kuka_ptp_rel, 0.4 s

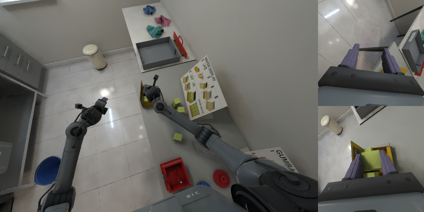R joints 27 8 -42 86 25 -67 -140, 653 -86 962, 72 -6 -69, -29 -93 -22, 45. L joints 18 32 -22 103 -33 -61 -71, 611 246 980, 71 0 -71, 50 -71 50, 58. Torso joints 665. Base. Camera 216 -18 1615, 38 -12 -92, -30 -95 0

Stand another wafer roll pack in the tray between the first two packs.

R: PTP_REL {A1 -0.15, A2 -0.52, A3 -0.45, A4 -1.87, A5 -0.17, A6 1.66, A7 0.75}
R: GRIP(35.3)
L: PTP_REL {A1 -0.04, A2 0.02, A3 0.05, A4 0.04, A5 -0.06, A6 0.00, A7 0.02}
